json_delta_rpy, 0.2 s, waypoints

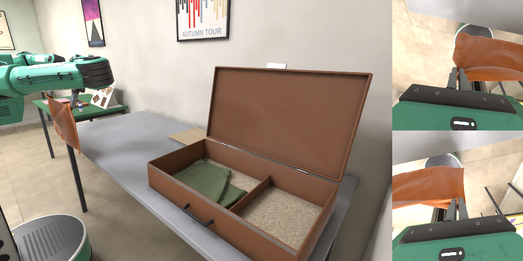R 321 -198 1107, -36 -1 -93, 0 -100 0, 6. L 321 223 1110, -36 1 -93, 0 -100 -1, 6. Base. Camera 27 -1348 1345, 66 66 -35, 70 -71 -1

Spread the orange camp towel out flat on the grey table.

{"right": {"position": {"x": -1.9, "y": 0.0, "z": -33.4}, "rotation": {"roll": 0.1, "pitch": 1.4, "yaw": 0.0}, "grip": 0.07}, "left": {"position": {"x": -1.5, "y": 0.8, "z": -34.2}, "rotation": {"roll": -0.2, "pitch": 1.5, "yaw": -0.2}, "grip": 0.07}, "base": {"forward": -0.1, "left": -0.2, "turn_left": 0.0}}
